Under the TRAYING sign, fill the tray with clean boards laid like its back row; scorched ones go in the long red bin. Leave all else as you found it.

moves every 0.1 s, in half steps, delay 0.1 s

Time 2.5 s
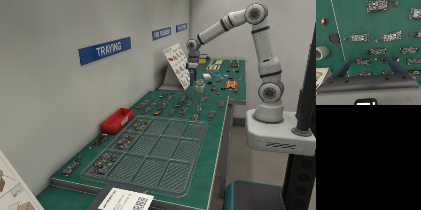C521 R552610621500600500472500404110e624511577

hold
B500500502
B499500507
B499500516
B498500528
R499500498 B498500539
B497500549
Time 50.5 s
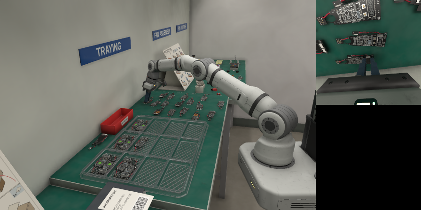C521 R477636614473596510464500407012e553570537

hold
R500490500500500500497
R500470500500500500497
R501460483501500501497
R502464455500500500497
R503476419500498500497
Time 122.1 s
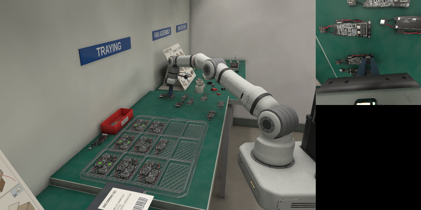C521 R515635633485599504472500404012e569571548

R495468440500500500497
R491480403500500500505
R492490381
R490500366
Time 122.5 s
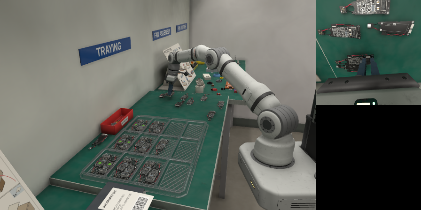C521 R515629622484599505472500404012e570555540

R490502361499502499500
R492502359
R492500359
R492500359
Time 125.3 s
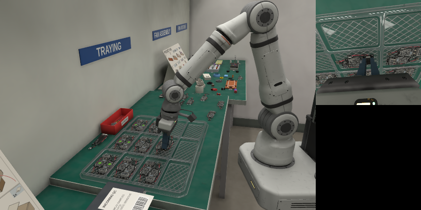C521 R503629461485599505469500405012e583511463

R497528500
R497534500500498500500
R500528500
R503516500
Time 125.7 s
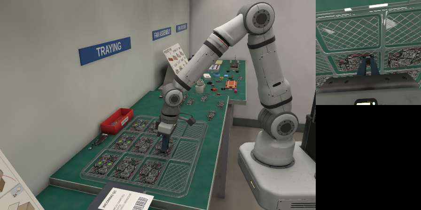C521 R502633461485599505469500405012e580512463

hold
hold
hold
R500498500500500500513
hold
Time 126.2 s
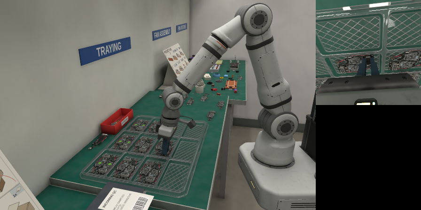C521 R503636461485599505469500405012e578513463

hold
hold
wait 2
R501492501
R501476504
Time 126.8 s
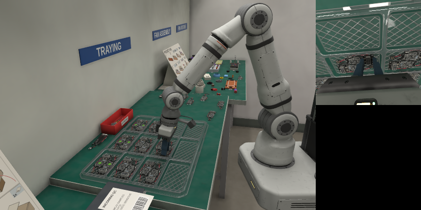C521 R503635461485599505469500405025e579513463

R512464519
R529466541499500499500
R547478568
R559488590497502497500
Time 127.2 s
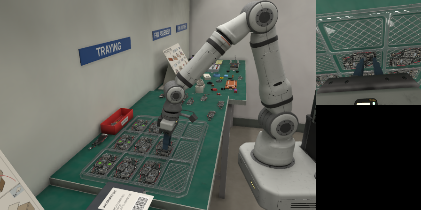C521 R505630465485599505470500405025e584511465

R568496603499502496500
R572500607499502496500
R572500607500502494500
R572500607500502494500
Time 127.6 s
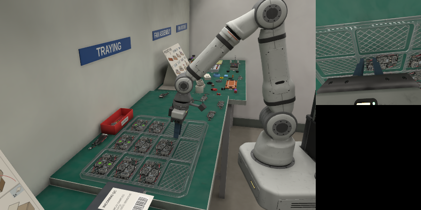C521 R520628487488599503469499405025e596508470

R572500607500500494500
R572502607500500494500
R572500607500502494500
R572500607499502496500
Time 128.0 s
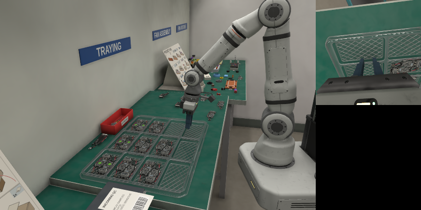C521 R534628508491600503468499405025e600508473

R571500609499502496500
R571500609500502494500
R571500609499500493500
R571500609499500493500
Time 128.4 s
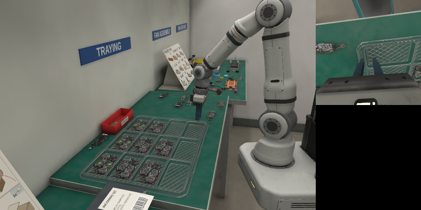C521 R547628527493600501467499406025e601508478

R571502609500502494500
R569502607500502494500
R564504598500500494500
R556506587500500494500
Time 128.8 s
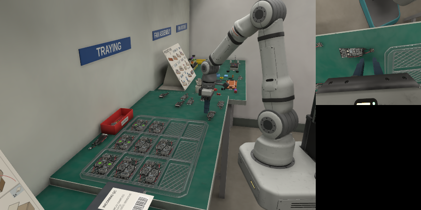C521 R563628551497600500466499406025e600511490

R543510566
R530512546500502497500
R517512528
hold
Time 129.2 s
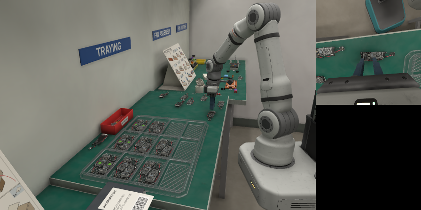C521 R570630562499600500466499406025e600512496

hold
R500500500
hold
R500502500
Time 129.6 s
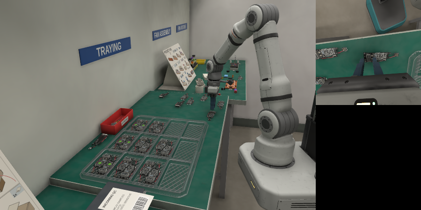C521 R571631564500600500466500406025e599513498

R499512499
R499524499500498500500
R499528499
R500522500
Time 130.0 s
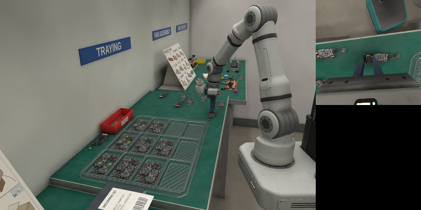C521 R571634564500600500466500406025e599514499

R500512500
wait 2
R500500500
hold
R500500500500500500484
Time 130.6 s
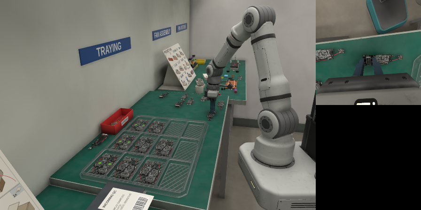C521 R571637564500600500466500406025e598514501

hold
hold
hold
hold
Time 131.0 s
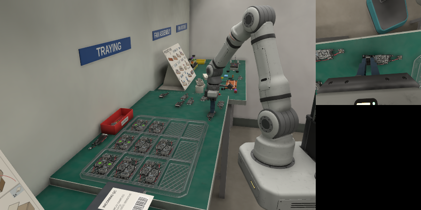C521 R571637564500600500466500406012e598514501

R500500500500500500497
R500490500500500500497
R500470500500500500497
R486458491501500499505
R464460475
R437474457
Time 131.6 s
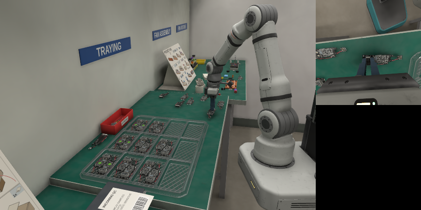C521 R570632564500600500466500406012e599513498

R417488443
R404496435499498501500
R402500432
R402500435499498501500
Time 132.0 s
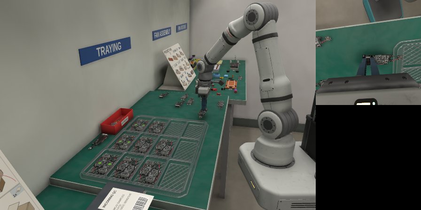C521 R555628553501600501467501406012e595512492

R403500434
R400500434499498501500
R402502432
R407502438500498500500
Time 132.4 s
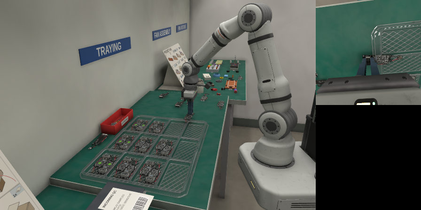C521 R536628540500600500468500405012e589512489

R419502446500498500500
R436502458
R454504469
R473504482
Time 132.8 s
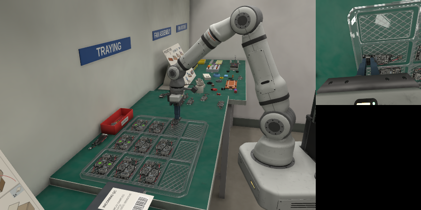C521 R519629529501600501469501405012e581514487

R488502492
hold
hold
R500500500
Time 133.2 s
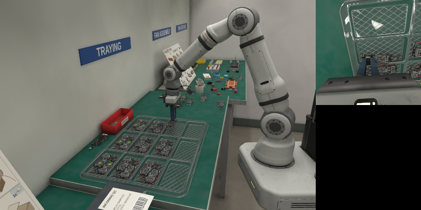C521 R515629526500600500469500405012e579515487

R500502500
R500514500500498500500
R503528500
R503534500
R503528500
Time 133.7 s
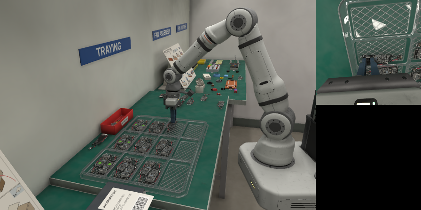C521 R516633526500600500470500405012e578516487

R500516500
hold
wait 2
R500500500500500500513
hold
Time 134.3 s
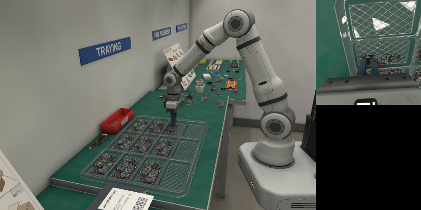C521 R516636526500600500470500405012e576517489

hold
hold
hold
hold
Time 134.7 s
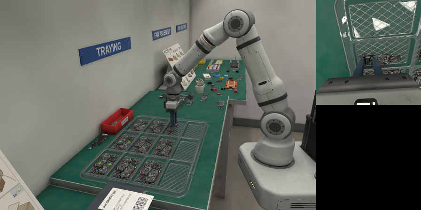C521 R516636526500600500470500405025e576517489

R501490501
R501474504
R505462520
R510464547
R516476577
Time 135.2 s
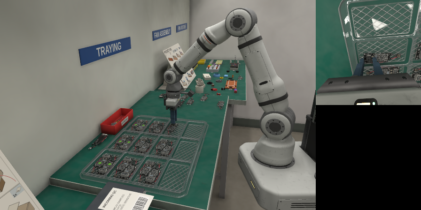C521 R516632527500600500470500405025e578516488

R520488600500502500500
R522496612
R524498616500502500500
R524500616500502500500
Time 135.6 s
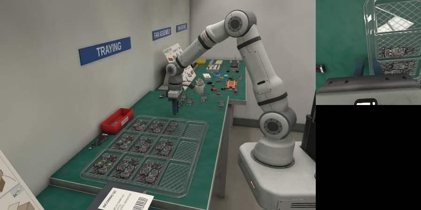C521 R520628546500600500469500405025e578518496

R524500616
R525500615500502500500
R525500615500504500500
R524500616
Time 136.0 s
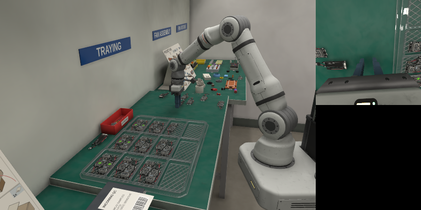C521 R524628569500600499468499405025e577523508

R524500616503502500500
R524500616503502500500
R525500615
R524502616500504500500
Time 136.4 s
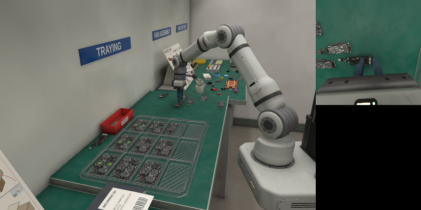C521 R529628593500600500466500406025e576532522

R524502616
R522504609
R520506595503502500500
R514508573
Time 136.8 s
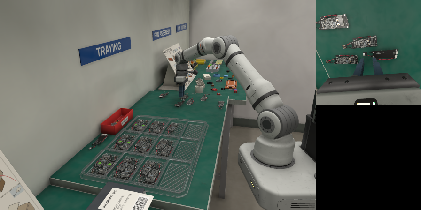C521 R535629618500600499464499407025e576550540

R511512552
R505512530
R502506514
hold
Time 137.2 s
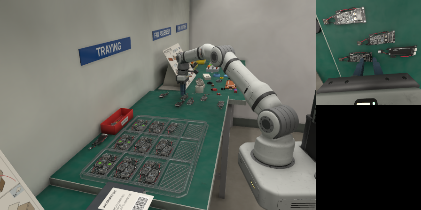C521 R536631628500600500464500407025e576557545

hold
hold
R503506497
R503514495
R503520497
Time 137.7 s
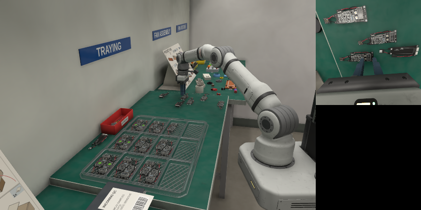C521 R537631628500600500464500407025e576557545

R500520500
R500520500
R500516500
R500510500
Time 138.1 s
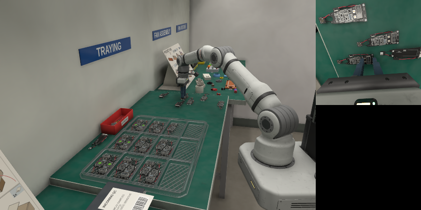C521 R537635627500600500464500407025e576558545

hold
hold
hold
R500500500500500500484
hold
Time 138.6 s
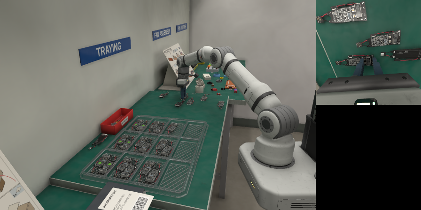C521 R537637627500600500464500407025e576558545

hold
hold
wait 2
R500488500500500500497
R500470500500500500497
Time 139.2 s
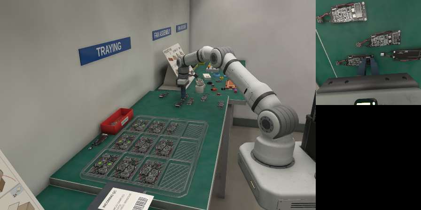C521 R537637628500600500464500407012e576558545

R498458483500500500497
R492460456500500500505
R487470423
R482484396
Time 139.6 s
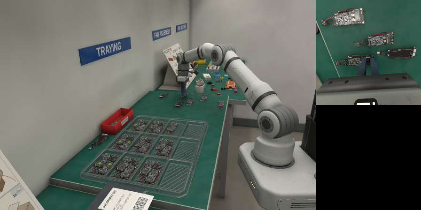C521 R536630622500600500464500407012e576548539

R481494377
R479498369497498500500
R479498366
R479500366499498499500
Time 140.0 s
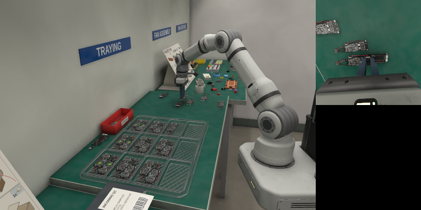C521 R533628601500600501464500407012e577535526

R479500366500498500500
R480500367500496500500
R479500369
R479498369
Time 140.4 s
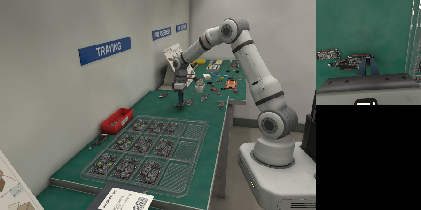C521 R528628571500600501466501406012e579522506

R477498367497498500500
R479498369
R479500369
R477500367500498500500
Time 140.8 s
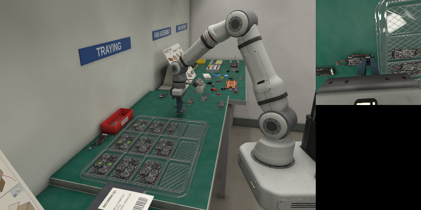C521 R524628547500600500467500406012e581517495

R479500369
R478500374
R481500388497498500500
R484500404
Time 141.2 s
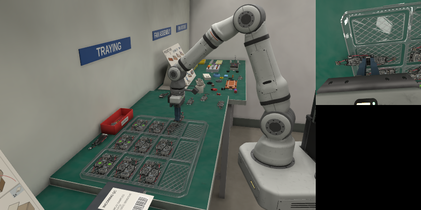C521 R520628521500600501468501405012e583513483

R487502426499498501500
R490504444
R492504467
hold
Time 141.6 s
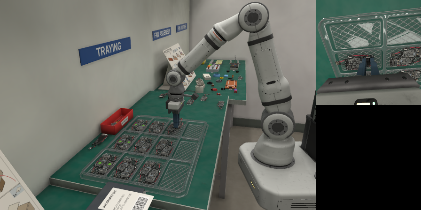C521 R517629504500600500469500405012e584511477

R500502497
hold
hold
R499514501500498500500
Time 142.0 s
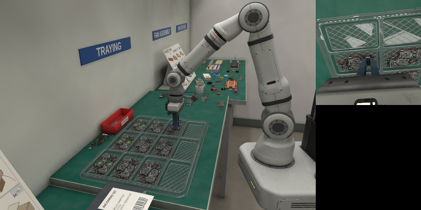C521 R517629502500600500469500405012e584511477

R497528500
R499534499
R500528500
R500516500
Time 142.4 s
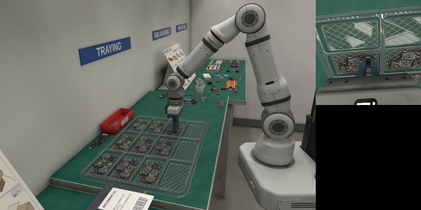C521 R517635502500600500470500405012e580513478

R500506500
hold
hold
hold
R500500500500500500513
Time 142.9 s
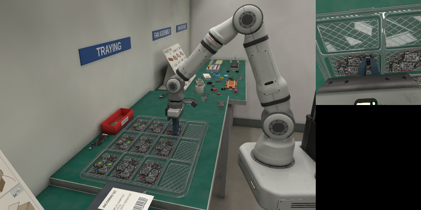C521 R517636502500600500470500405012e580513478

hold
hold
hold
hold
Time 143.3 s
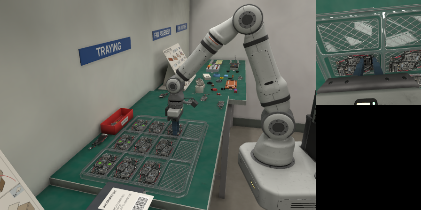C521 R516636502500600500470500405025e580513478

hold
R501490501
R501474501
R508464517500508500500
R519462542500522500500
R530472572499542499500
